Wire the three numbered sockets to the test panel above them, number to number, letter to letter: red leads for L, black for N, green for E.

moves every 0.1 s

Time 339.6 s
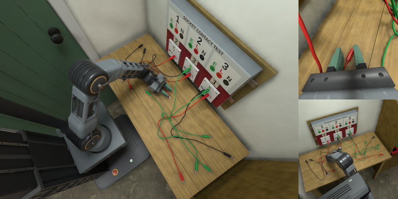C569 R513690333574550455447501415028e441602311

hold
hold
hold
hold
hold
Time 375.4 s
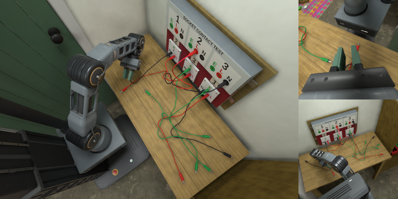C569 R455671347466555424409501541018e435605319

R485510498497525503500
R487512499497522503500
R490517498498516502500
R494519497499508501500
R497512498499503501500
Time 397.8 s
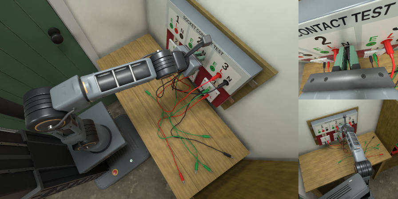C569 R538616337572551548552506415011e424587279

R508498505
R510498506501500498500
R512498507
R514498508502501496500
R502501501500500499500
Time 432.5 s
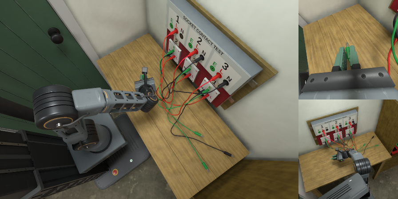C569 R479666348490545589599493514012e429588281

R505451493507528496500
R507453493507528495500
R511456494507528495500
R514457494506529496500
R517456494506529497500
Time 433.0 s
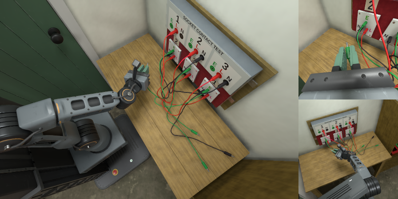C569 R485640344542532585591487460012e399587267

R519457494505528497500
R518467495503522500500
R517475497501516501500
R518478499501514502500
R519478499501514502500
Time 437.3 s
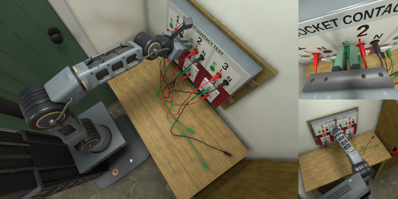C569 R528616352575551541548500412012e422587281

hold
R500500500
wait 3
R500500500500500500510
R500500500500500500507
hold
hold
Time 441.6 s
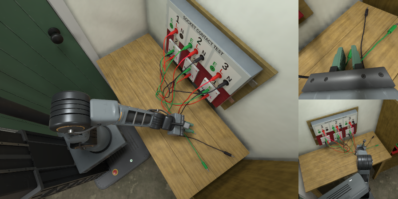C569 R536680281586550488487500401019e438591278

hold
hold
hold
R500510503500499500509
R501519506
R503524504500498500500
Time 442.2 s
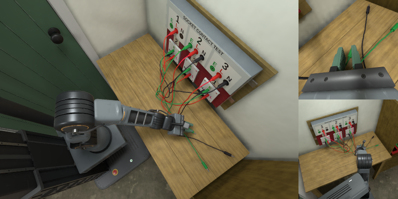C569 R536684282586550489487500401019e442592279

R504522500500497500500
R506515497
R507506495
R506503496
hold
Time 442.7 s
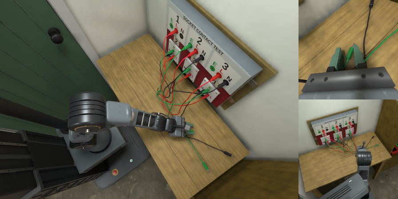C569 R538690281586550492490500400027e448595279

hold
R503503499500501500472
hold
hold
hold
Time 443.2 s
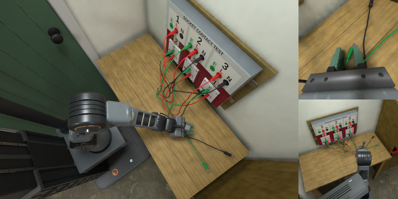C569 R538690281586550491489500401024e448595279

hold
hold
hold
hold
hold
hold
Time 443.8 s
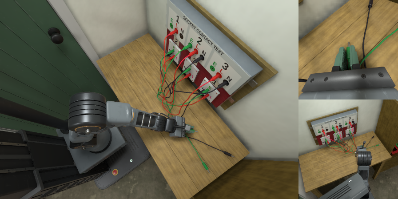C569 R539690281586550491489500401012e448595279

R499491498
R494480496500501501500
R483472493500503504500
R475472491501505507500
R474478493502506508500
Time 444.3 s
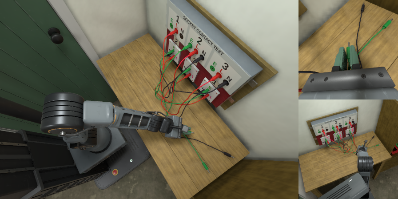C569 R531678277582556487484500401012e435589276

R477485497501506508500
R481490500501505507500
R483492502502504506500
R484493502502504506500
R483493503501504507500
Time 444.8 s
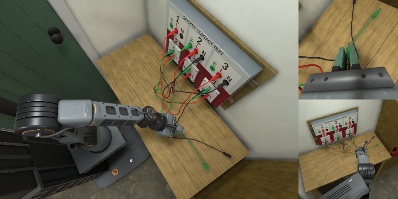C569 R521673277573566482475500403012e421586275

R482492504502504507500
R481492506502504507500
R477490510502504508500
R472488515503504509500
R467485522504504511500
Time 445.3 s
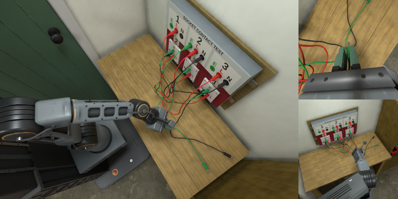C569 R507667283561577479468500405012e408586272

R463482529504502511500
R465480535504499509500
R468479539503496506500
R473479541501493503500
R477478543500490500500
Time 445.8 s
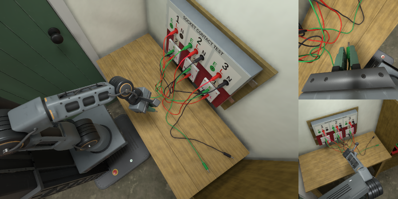C569 R489655303553584486475500403012e397587264

R482476545499487497500
R485475547499484494500
R489474547500482492500
R493473549500480490500
R497472550501479488500
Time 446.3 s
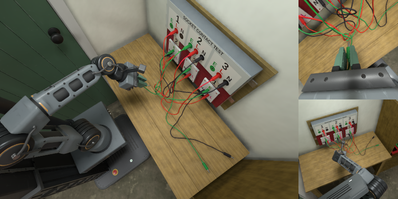C569 R482641328566575505507500400012e400588258

R501471550502479487500
R505469549503479486500
R509469549504479486500
R514469548505480488500
R519470546505482489500
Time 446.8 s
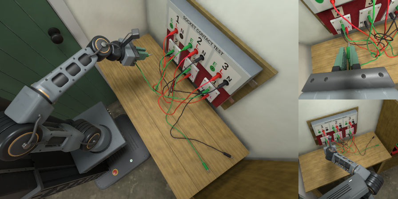C569 R485625354573558536544500410012e405586263

R524472543504486491500
R529475541504489493500
R534481536503492495500
R535488530502495496500
R529497522502498498500
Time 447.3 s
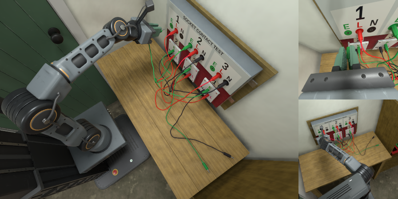C569 R500615374571549550558500418012e415586279

R521505513
R512505505
hold
hold
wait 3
R501500501
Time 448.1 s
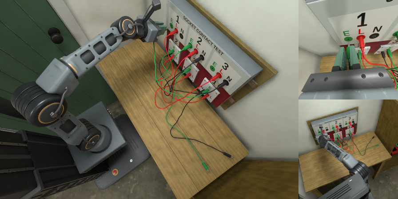C569 R505616376572548550557500418012e418587283

R503500503
R504499504
R505499503
R505499502
R505500503
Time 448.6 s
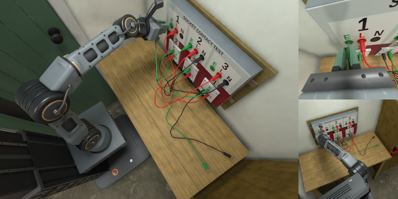C569 R507616378572548550557500418012e420587285

R505500503
R505499503500500500500
R505499503
R506499504
R507499504
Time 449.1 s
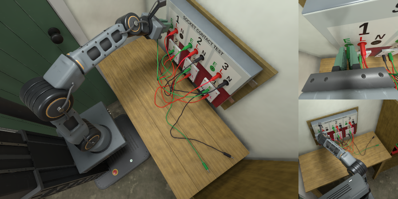C569 R509616379571549550557500418012e422588287

R507499504
R508499505501500498500
R509499506
R510499507502499498500
R510498507
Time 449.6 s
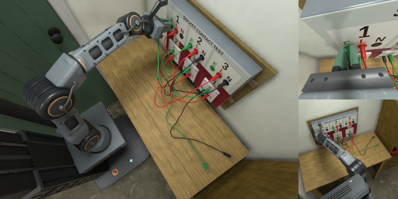C569 R510616380571549550557500418012e423588289

R512498508
R514498509
R502500502501500499500
hold
hold
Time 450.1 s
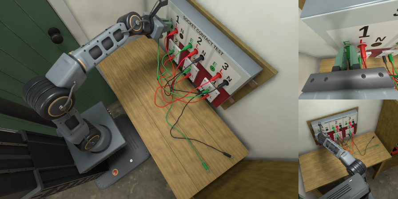C569 R510616380571550549557500418012e423588288

R503500502
hold
hold
R501500500500500500500
hold
hold
hold
R500500500
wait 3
R500500500500500500510
R500500500500500500506
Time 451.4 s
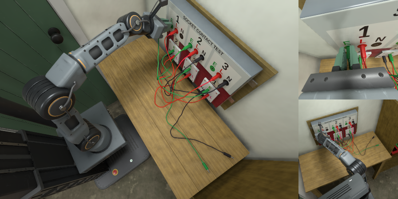C569 R510616380571549549557500418012e423588288

hold
hold
hold
hold
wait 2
R494493494501500499500
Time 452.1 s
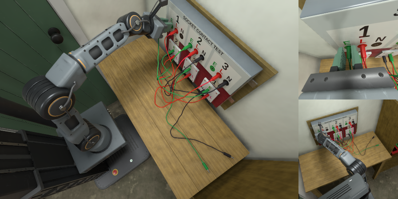C569 R510616380572549550557500418018e423588288

R489488485501502499500
R486489468500507500500
R489496453500511501500
R495503440500515501500
R502510435500518501500
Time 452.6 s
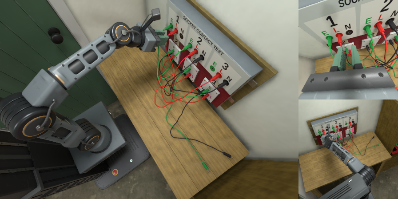C569 R506614356579549536541501409018e413586275

R507516433500520501500
R509519433499521501500
R512522434499521501500
R514523434500521501500
R515524435500521500500
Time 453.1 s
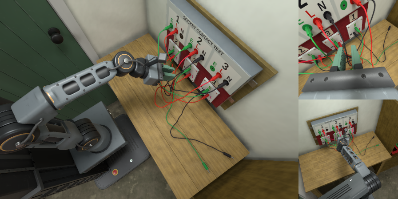C569 R512625320586550504504502400018e404586267

R516526437499521500500
R518527438499520501500
R519528438500520501500
R521529441500520500500
R522531443499520501500
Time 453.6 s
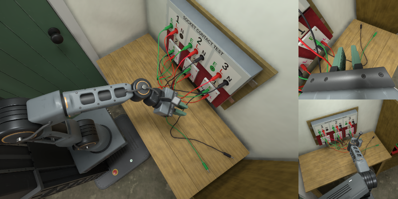C569 R524640288582551473467501405018e407586272

R524533444499520501500
R524533445499520500500
R525534446499520500500
R526535447499519500500
R526537449499518500500
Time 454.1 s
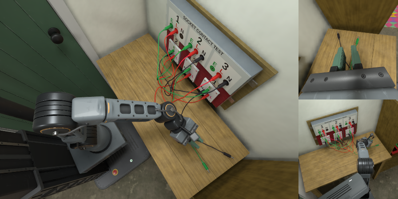C569 R538658259566551445436500423018e430588276

R525538451500518500500
R523538456500516499500
R519536463499513499500
R513533474499509500500
R508527486
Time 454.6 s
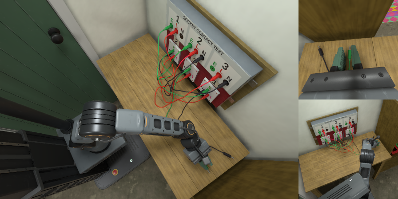C569 R548677240552550431420500440018e455599274

R504515494500501500500
R501506498500501500500
hold
hold
R503506499500503500504
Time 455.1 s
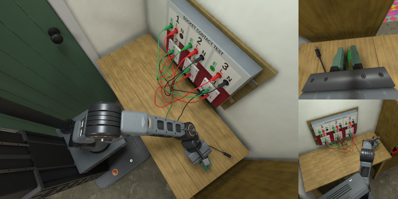C569 R549680239551550430419500441018e458601274

R506513498500507500500
R505519499500508500500
R502519500500507500500
R501516500500505500500
R500513500
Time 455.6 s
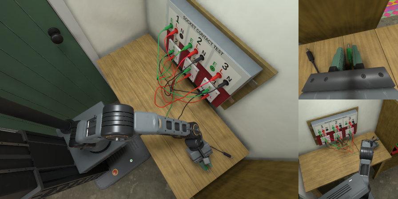C569 R551689238542550424413500452022e466608275

R500507500
hold
hold
R500503500500499500478
hold
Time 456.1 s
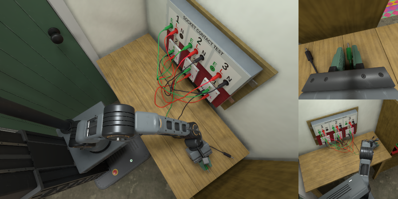C569 R551690238543549424413501451022e467608275

hold
hold
hold
hold
hold
hold
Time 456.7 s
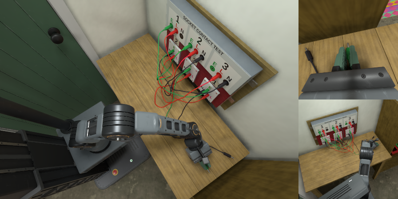C569 R551690238543549424413500451011e467608275

R500492500
R500479502500498500500
R498464509500492498500
R496457517500486497500
R494450523499480496500
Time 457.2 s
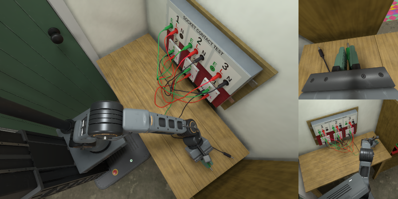C569 R550676242552548430419502441011e457600275

R494447528499475495500
R493447532499474494500
R492449533499474494500
R492450535499473494500
R492450536499472495500
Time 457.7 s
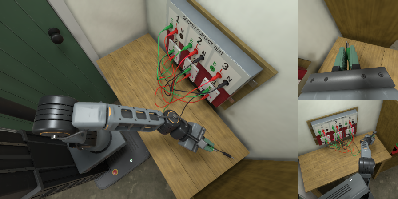C569 R545647260584540463457507410011e429588274

R492450538499472496500
R492451540499473496500
R493452543499473497500
R493454546498474499500
R494457551497475501500
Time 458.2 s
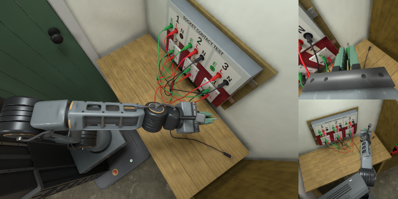C569 R540621282594534508507506400011e411586273

R495462555497475503500
R497473559496477505500
R499485561496478506500
R502500555496482506500
R505510545497486506500
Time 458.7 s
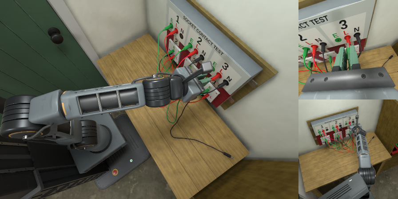C569 R537610312580544541545500411011e414586274

R507514529498491504500
R508515515
R505509506500499500500
hold
R501500500
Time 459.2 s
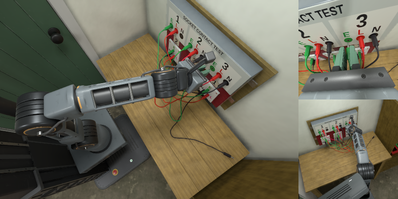C569 R539616321575548546552500415011e420586276

hold
hold
hold
R501500500
R503501501500499501500
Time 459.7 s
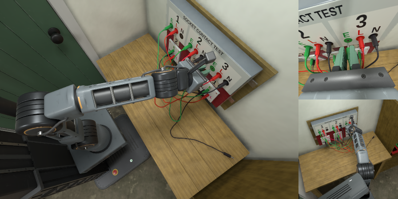C569 R540616321575548546552500415011e421586276

R504503501499499502500
R505503501
R505500502
R505500503
R505500503
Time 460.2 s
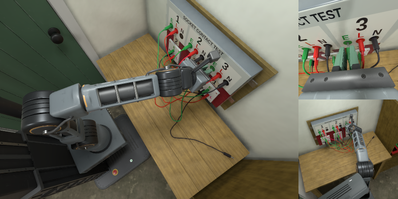C569 R542617322573550546553500415011e424587277

R505500503
R506500503
R506500503
R507500504
R507500504
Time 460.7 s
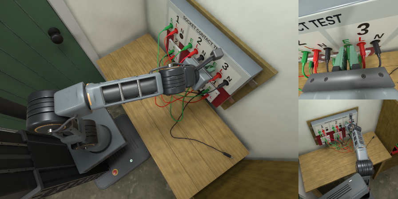C569 R544617323573550546553500415011e426587277

R507500504501500499500
R509500505
R510500506
R511500506
R511499506501500497500
